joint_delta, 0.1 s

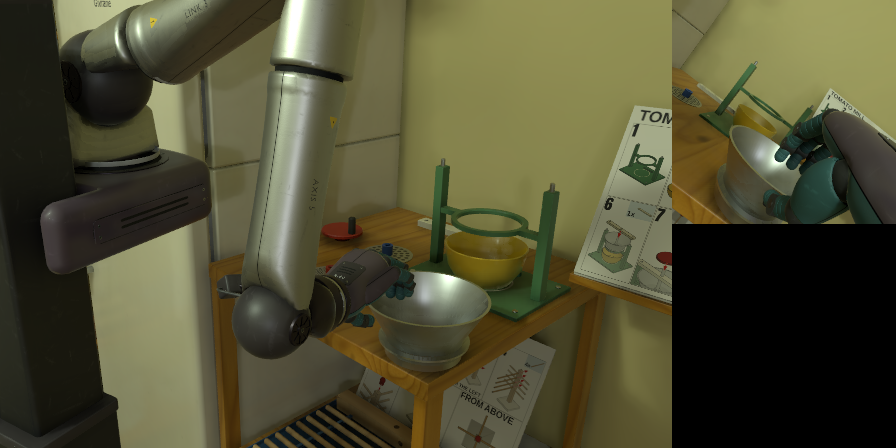R joints 90 67 -17 112 -92 -95 1, 185 -324 111, 67 -6 -74, 74 -6 67, 30, tips 15 24 124, 21 69 125, 4 70 125, -13 70 121, -27 72 110. Torso joints 876. Base. Camera -482 -649 483, 82 47 -33, 50 -86 1

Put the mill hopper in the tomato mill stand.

R489545523475529517485501t500500500i500500500m500499500l500500500 B500500500
